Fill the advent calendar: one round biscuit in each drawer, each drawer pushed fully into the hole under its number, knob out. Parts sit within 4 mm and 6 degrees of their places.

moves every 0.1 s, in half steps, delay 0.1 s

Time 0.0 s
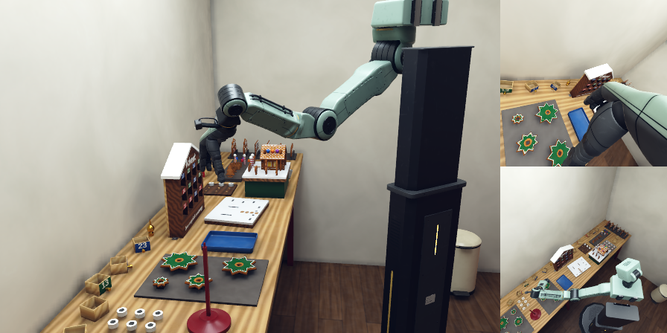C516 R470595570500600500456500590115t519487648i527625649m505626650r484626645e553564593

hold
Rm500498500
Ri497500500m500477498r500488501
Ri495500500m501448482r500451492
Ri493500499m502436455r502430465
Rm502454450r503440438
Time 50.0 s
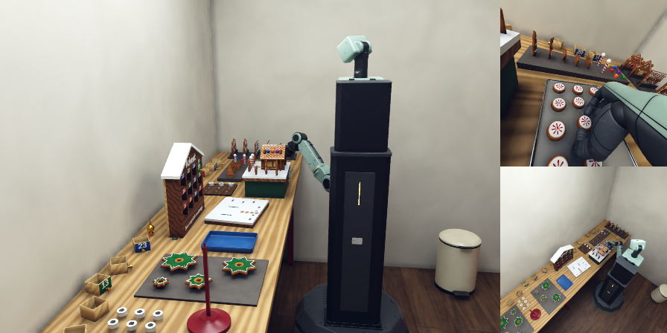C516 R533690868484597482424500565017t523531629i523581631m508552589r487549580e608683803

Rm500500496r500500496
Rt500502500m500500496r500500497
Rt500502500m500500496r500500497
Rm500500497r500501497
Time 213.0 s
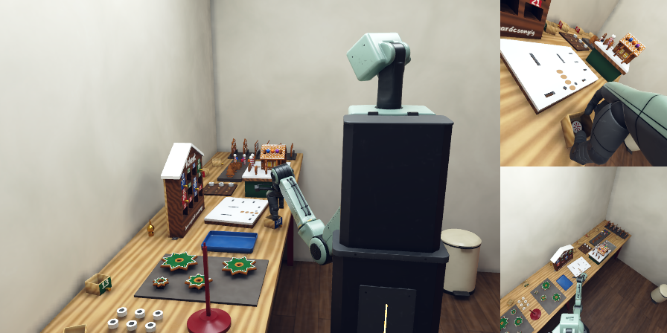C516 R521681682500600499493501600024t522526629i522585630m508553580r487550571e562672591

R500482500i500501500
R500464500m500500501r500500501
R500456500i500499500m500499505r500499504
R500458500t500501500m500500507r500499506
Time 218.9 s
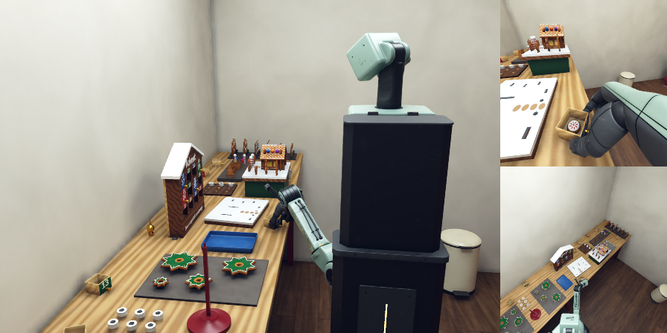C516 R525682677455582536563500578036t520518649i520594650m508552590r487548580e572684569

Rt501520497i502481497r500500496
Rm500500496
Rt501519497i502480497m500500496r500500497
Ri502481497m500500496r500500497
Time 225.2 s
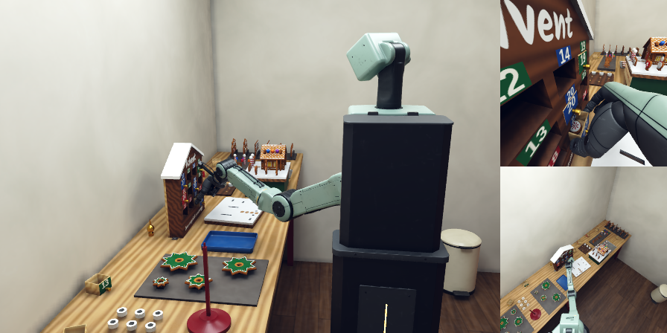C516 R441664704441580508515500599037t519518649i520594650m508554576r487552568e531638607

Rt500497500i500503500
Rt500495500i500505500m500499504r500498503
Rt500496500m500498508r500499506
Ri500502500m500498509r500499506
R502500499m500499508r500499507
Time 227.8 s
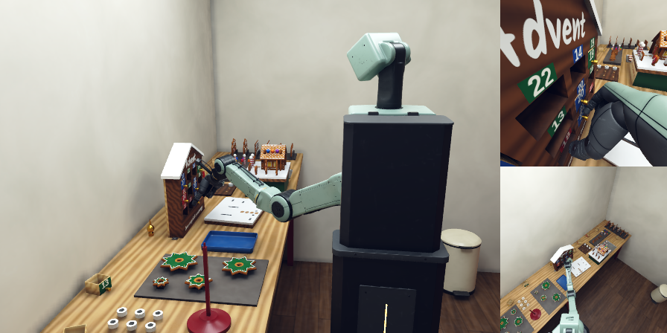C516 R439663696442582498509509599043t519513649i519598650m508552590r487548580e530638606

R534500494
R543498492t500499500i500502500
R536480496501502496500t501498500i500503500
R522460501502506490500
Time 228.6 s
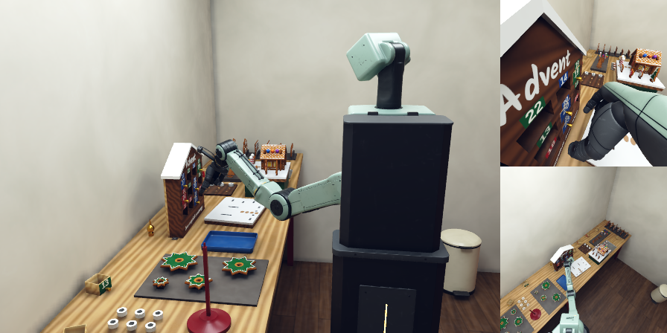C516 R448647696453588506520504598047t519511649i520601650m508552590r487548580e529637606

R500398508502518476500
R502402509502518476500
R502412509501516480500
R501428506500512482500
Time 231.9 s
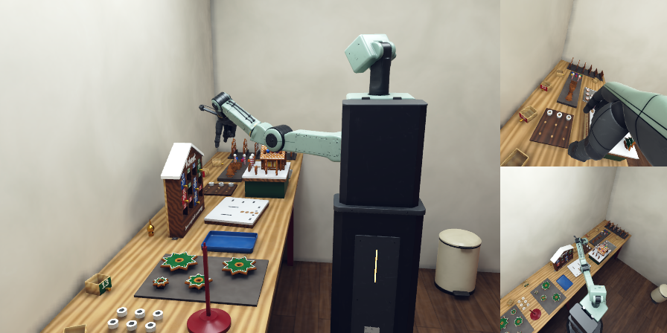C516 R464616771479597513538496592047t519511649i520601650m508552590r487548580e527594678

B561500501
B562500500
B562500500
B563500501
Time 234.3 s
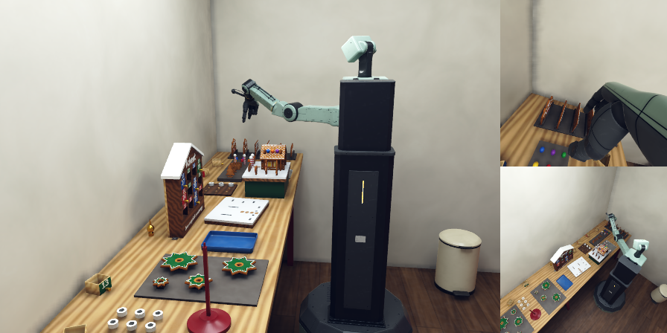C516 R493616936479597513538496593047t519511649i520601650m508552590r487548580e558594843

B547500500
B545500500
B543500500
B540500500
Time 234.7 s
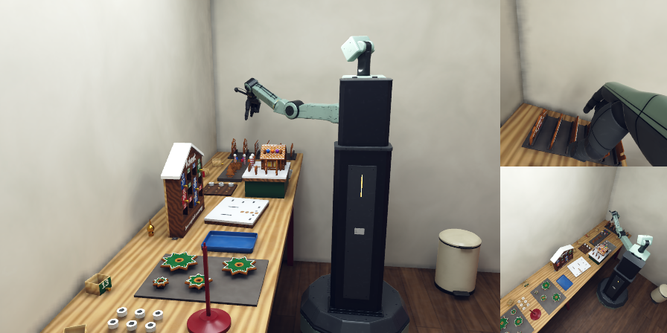C516 R497616957479597513537496593047t519511649i520601650m508552590r487548580e562594865

B537500501
B534500501
B532500500
B529500500
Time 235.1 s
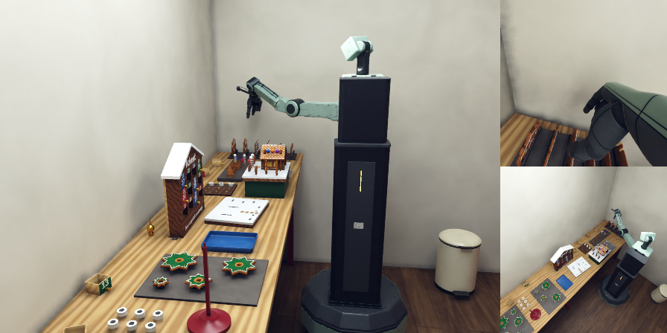C516 R499616973479597513537496593047t519511649i520601650m508552590r487548580e565594881

B525500500
B522500500
B519500500
B516500500
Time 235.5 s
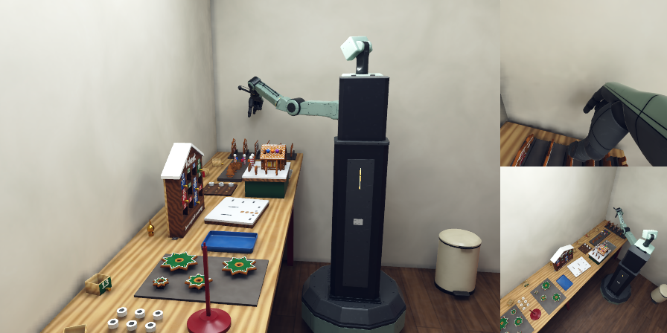C516 R501616984479597513537496593047t519511649i520601650m508552590r487548580e567594893

B513500500
B509500500
B506500500
hold
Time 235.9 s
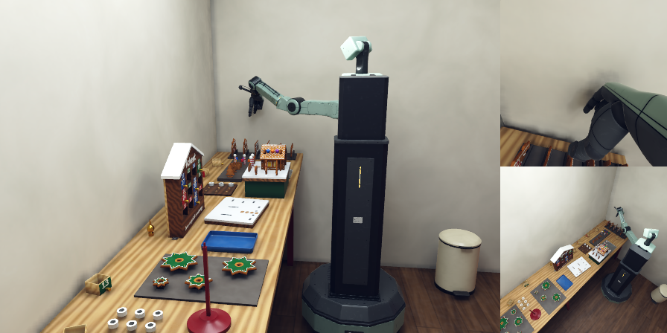C516 R502616989479597513537496593047t519511649i520601650m508552590r487548580e568594898

hold
hold
hold
hold
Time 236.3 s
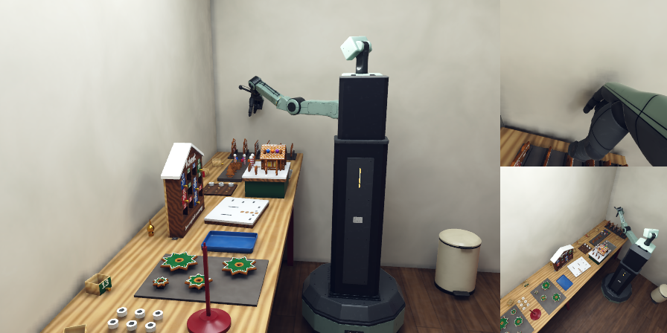C516 R502616989479597513537496593047t519511649i520601650m508552590r487548580e568594899

R494506492500498500500
R486512482500496500500
R475522469500494502500
R464528460500490502500
R453540447500488502500
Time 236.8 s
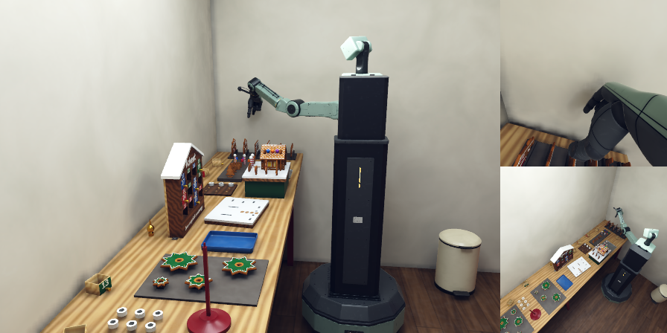C516 R499618985478597512535496594047t519511649i520601650m508552590r487548580e567598897

R447544440501486504500
R444548435499486504500
R442548434499486504500
R442548434499484504500
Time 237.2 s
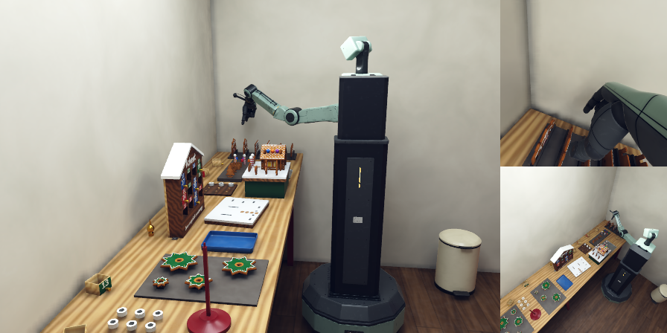C516 R487628972475596510525497597047t519511649i520601650m508552590r487548580e563609890

R443548437499484504500
R443546437499486504500
R444546435499486504500
R444546435499484504500
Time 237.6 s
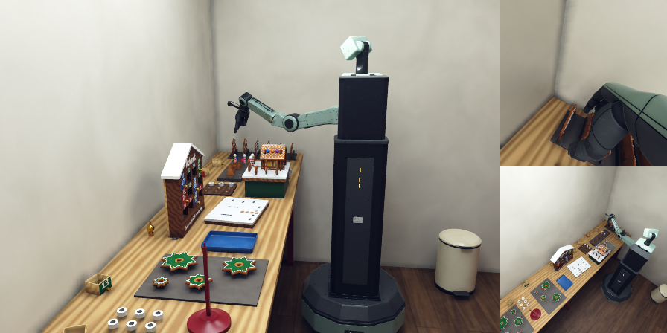C516 R474639957471596506514498599047t519511649i520601650m508552590r487548580e560616882

R444546435499484504500
R444546435497486503500
R444546435497486503500
R442544436499484504500
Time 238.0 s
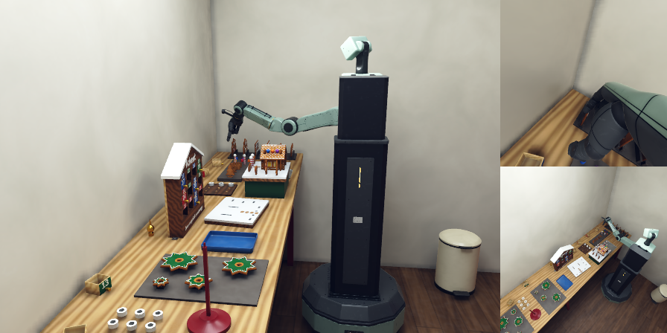C516 R461650942469595502502499600047t519511649i520601650m508552590r487548580e558619875

R443546437499484504500
R450542444499486504500
R458538453500490502500
R474534471500494502500
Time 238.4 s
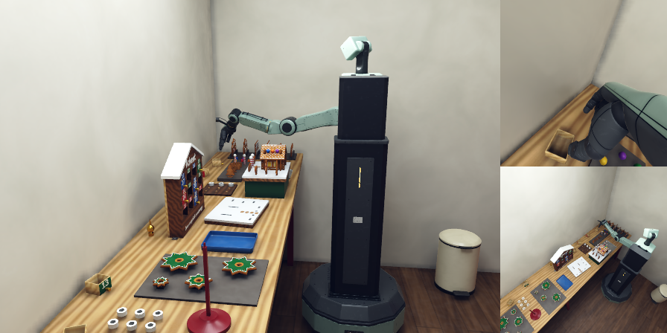C516 R448660928467594497490500600047t519511649i520601650m508552590r487548580e554618868

R487532485500496502500
R497530497
R500522500
R502512500
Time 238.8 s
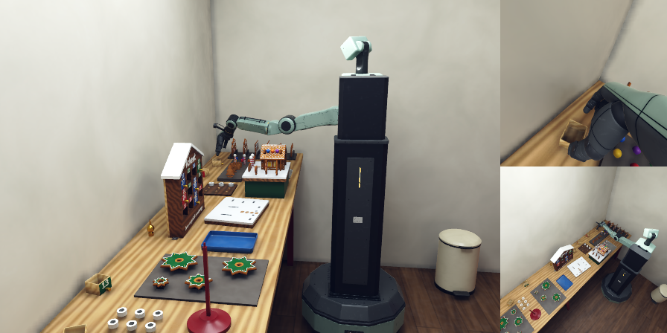C516 R445667924466594496487500599047t519511649i520601650m508552590r487548580e553615867

hold
hold
hold
hold
R500498500500500502500
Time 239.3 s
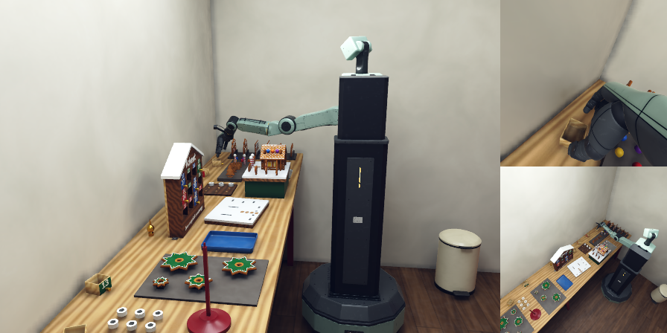C516 R445669924466594496487500599047t519511649i520601650m508552590r487548580e553616867

R502498500499500504500
R504496501498500508500
R506492501499500514500
R508488502497500520500
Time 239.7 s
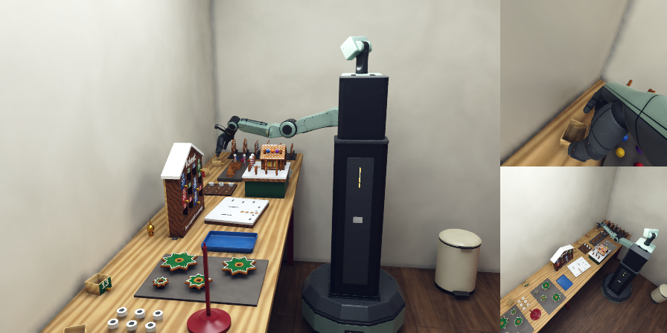C516 R445668924462592495487500599047t519511649i520601650m508552590r487548580e555621867

R510484500496500524500
R510482500497500522500
R508488500497500520500
R504504501499500514500
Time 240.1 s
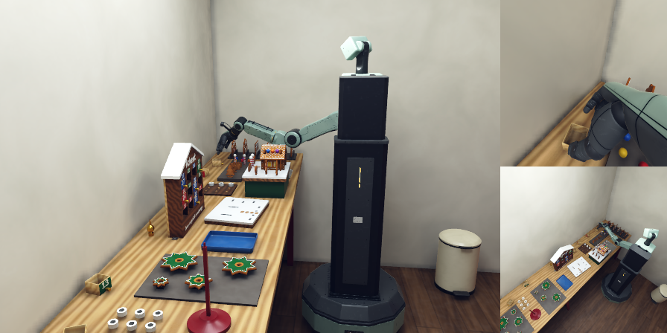C516 R446664924447585493487500599047t519511649i520601650m508552590r487548580e561635866

R502524500
R500528500500500502500
R500524500
R500512500
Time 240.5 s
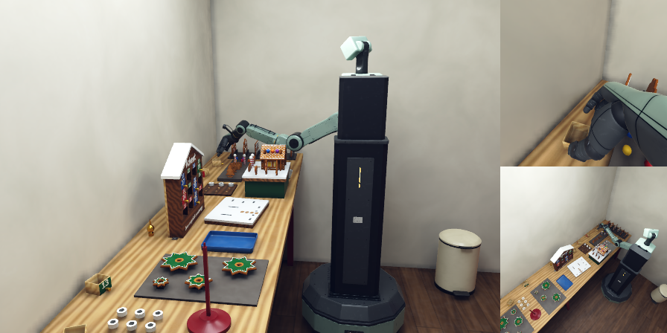C516 R446669924443582493487500599047t519511649i520601650m508552590r487548580e564641866

hold
hold
hold
R500504500
R500512500
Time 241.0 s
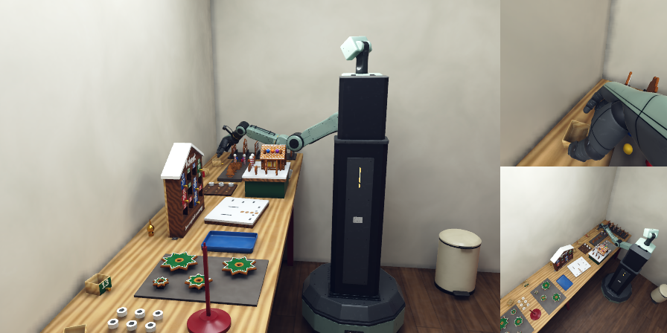C516 R446670924443582493487500599047t519511649i520601650m508552590r487548580e565641866

R500526498
R500536498
R500540498
R502538500
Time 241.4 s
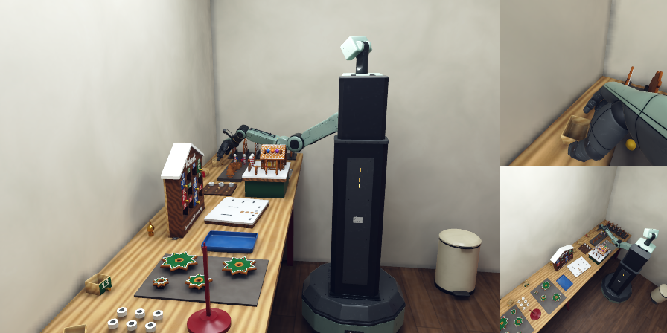C516 R446676924443582493487500599047t519511649i520601650m508552590r487548580e565642866

R502528500
R502516500
R500506500
hold
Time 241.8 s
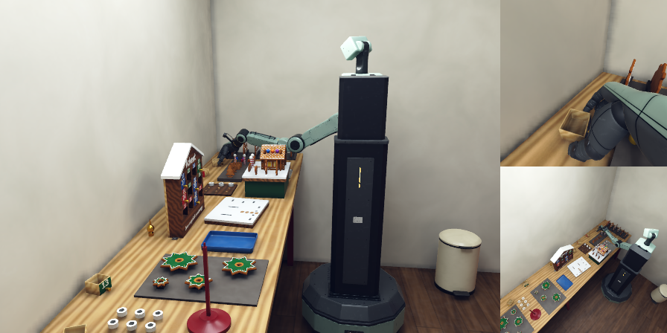C516 R446682924443582493487500599047t519511649i520601650m508552590r487548580e566643865

hold
Rt500501500i500498500
Rt500505500i500495500
Rt500508500i500491500
Rt500510500i500490500
Rt500500499i500499500
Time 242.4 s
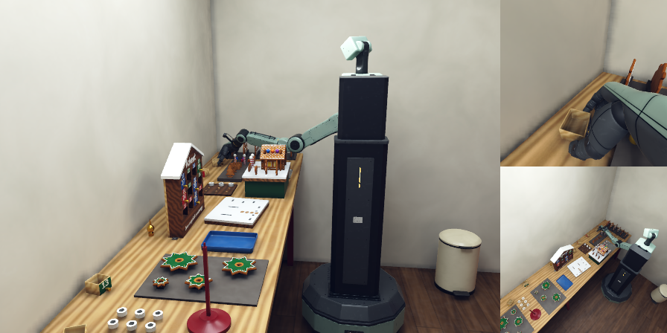C516 R446681924443582493487500599040t519515649i520596650m508552590r487548580e566643865

Rt500504499i500495499m500500499r500500499
Rt501510499i501490499m500500496r500500496
Rt501516498i502484498
Ri502486498m500500496r500500496
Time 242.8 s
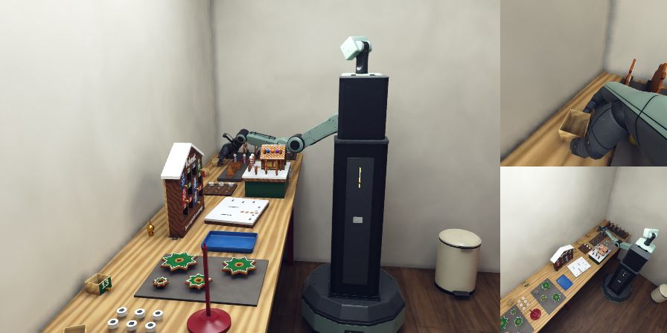C516 R446681924443582493487500599034t519519648i520592650m508552588r487548578e566643865

Rt501516498i502485498m500500496r500500497
Rm500500496r500500497
Rm500500496r500501497
Rm500500496r500501497
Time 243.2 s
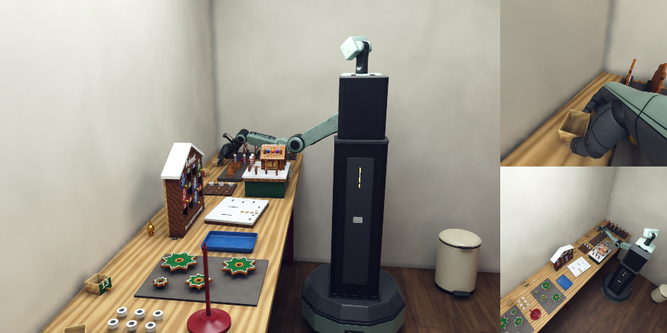C516 R446681924443582493487500599033t519520648i520591650m508552583r487548574e566643865

hold
R500492500i501484498m500500496r500501497
R500482500
R500468500
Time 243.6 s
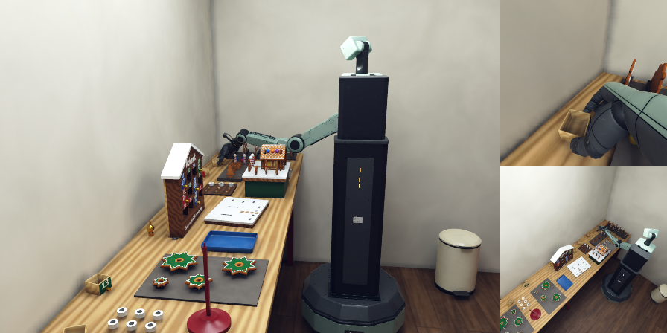C516 R446681924443582493487500599033t519520649i520591650m508552578r487549570e566643865

R500458500t502516498m500502499r500501498
R502464500
R502478499
R500490500
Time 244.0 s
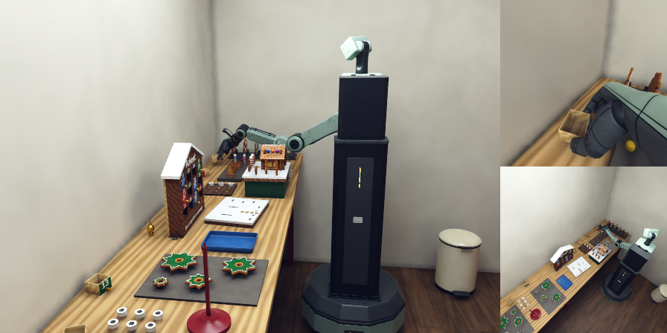C516 R446673924443582493487500599034t519520649i519591650m508554576r487551568e565642866

hold
hold
hold
R500498500
R500490498e500492500
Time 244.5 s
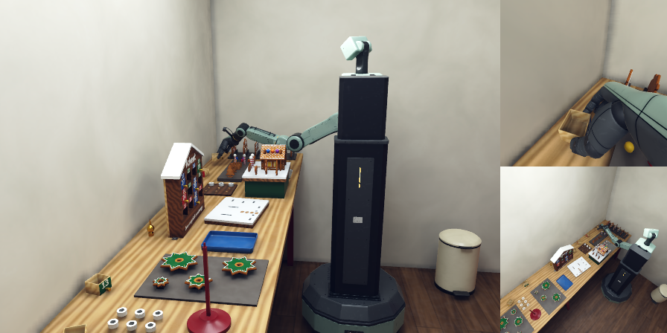C516 R446672924443582493487500599034t520520649i519591650m508554576r487551567e565642866

R500478498e500480498
R500466500e500466500
R502454500e500460500
R502448500e498458500
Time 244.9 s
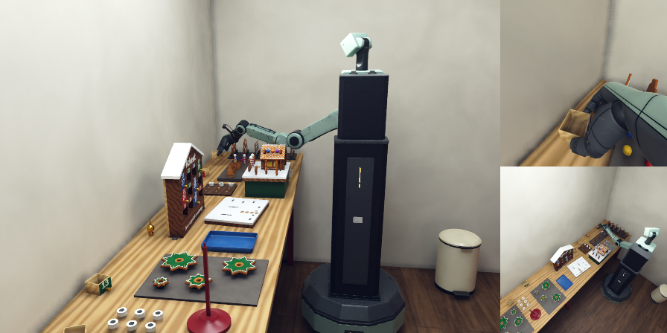C516 R446666924443582493487500599034t520520649i519591650m508554576r487551567e565637866

R500454500e498458500
R500460500e500460500
R500460500t500516498r500501500e500460500
R500460500e500460500
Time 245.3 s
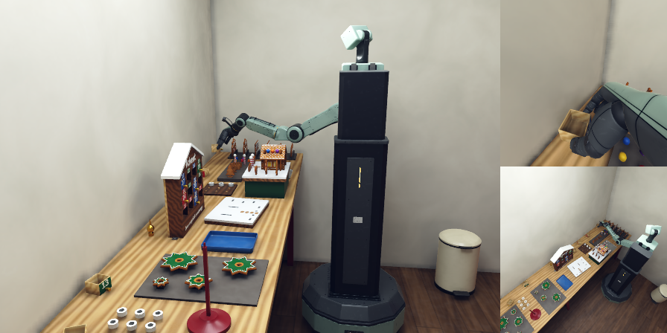C516 R446656924443582493487500599034t520520649i519591650m508554576r487551567e565628866

R500460500e500460500
R500460500e500460500
R500462500e500462500
R502464500e500464498
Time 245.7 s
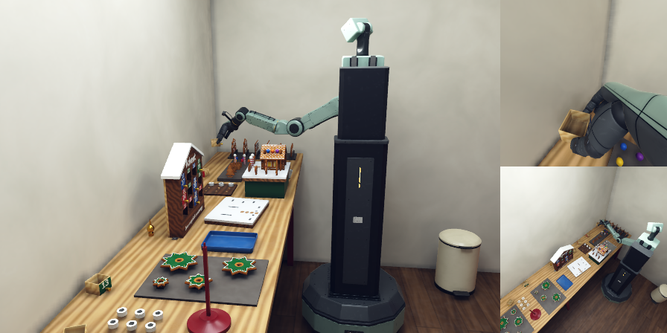C516 R446647924443582493487500599034t519520649i519591650m508554576r487552567e565619866

R502472500e502464499
R500484500e502474499
hold
hold
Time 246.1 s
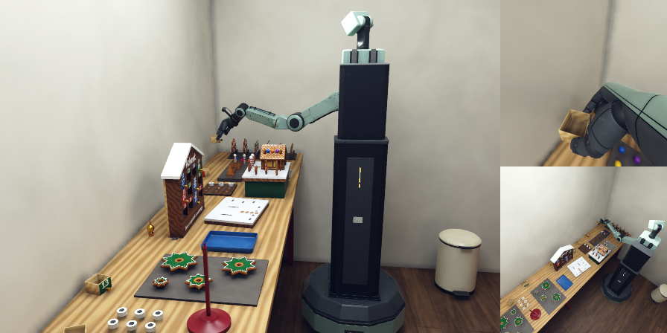C516 R446642924443582493487500599034t519520649i519591650m508554576r487552567e565611866

hold
hold
R504498499
R515500498500498500500
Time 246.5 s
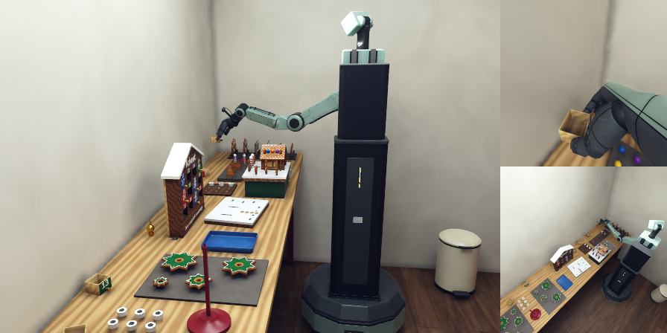C516 R446642924443582493487500599034t519520649i519591650m508554576r487552567e565612866

R527504498500496500500
R544508496500492500500
R559512494500488500500
R578516494500486500500
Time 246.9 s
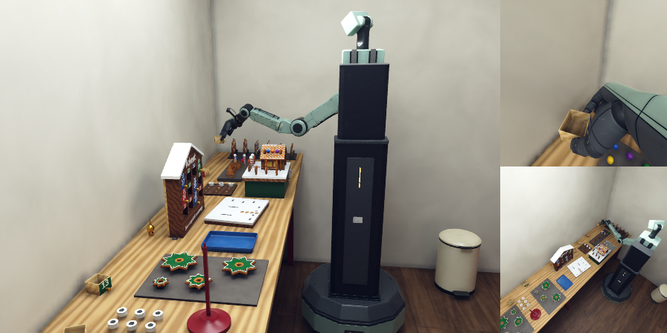C516 R454644923444582490483500598034t519520649i519591650m508554576r487552567e570619865

R588516493500484500500
R595518490500482500500
R601518490498480500500
R603520490498480500500
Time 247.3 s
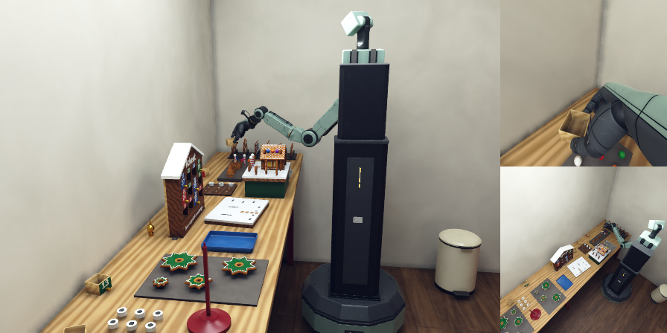C516 R474647921445582484471499596034t519520649i519591650m508554576r487552567e585634864

R603520492500480500500
R603520490498480500500
R603520490498480500500
R601520492498480500500
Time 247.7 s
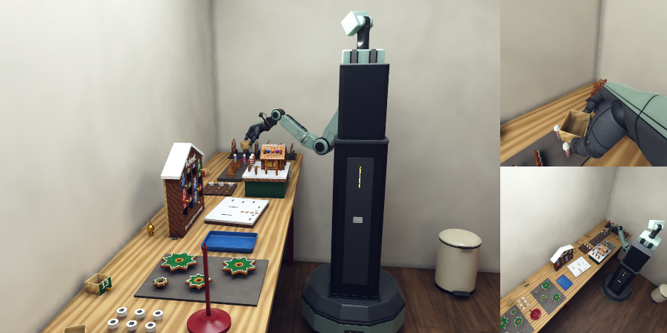C516 R497652918448582476457499590034t519520649i519591650m508554576r487552567e603646862

R601520492498480500500
R603518490500478500500
R603518490500478498500
R603520490499480498500
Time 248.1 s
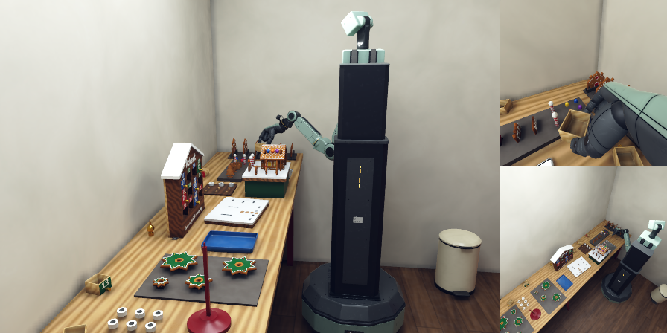C516 R520656916452582468444499583034t519520649i519591650m508554576r487552567e619653858

R601520490498480500500
R601520490498480500500
R603518492498480500500
R598520493499480498500
